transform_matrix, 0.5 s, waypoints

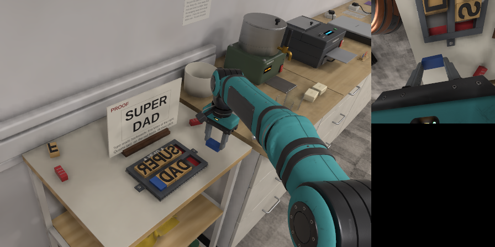R 614 -376 76, 0 -1 -100, 99 13 0, 50. Camera 149 295 759, 53 -59 -61, -68 -73 11
matrix: -0.130 0.992 0.002 0.614 0.992 0.130 -0.006 -0.376 -0.006 0.001 -1.000 0.076; gripper: 0.050

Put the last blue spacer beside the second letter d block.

matrix: -0.070 0.998 0.000 0.632 0.998 0.070 0.003 -0.288 0.003 0.000 -1.000 0.050; gripper: 0.040
